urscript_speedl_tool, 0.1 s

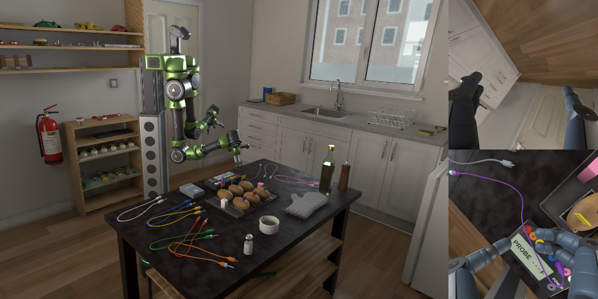R 104 669 1709, 20 96 22, 9 20 -97, 33, tips 0 -26 129, 12 25 131, -12 25 131. L -61 678 2537, 30 76 58, -89 44 -11, 126, tips 0 75 145, 12 -74 147, -12 -74 147. Base. Camera 1549, 1 32 95, 100 -2 0

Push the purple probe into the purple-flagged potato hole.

speedl(in_tool([0.059, -0.072, 0.052, 0.04, 0.22, -0.65]), a=5) # right
rq_move(186) # right
set_thumb([0.000, 0.000, 0.000]) # right
set_index([0.000, 0.000, 0.000]) # right
set_middle([0.000, 0.000, 0.000]) # right
speedl(in_tool([0.000, 0.000, 0.000, 0.00, 0.00, 0.00]), a=5) # left
rq_move(0) # left
set_thumb([0.000, 0.000, 0.000]) # left
set_index([0.000, 0.000, 0.000]) # left
set_middle([0.000, 0.000, 0.000]) # left
set_base([0.000, 0.000, 0.00])
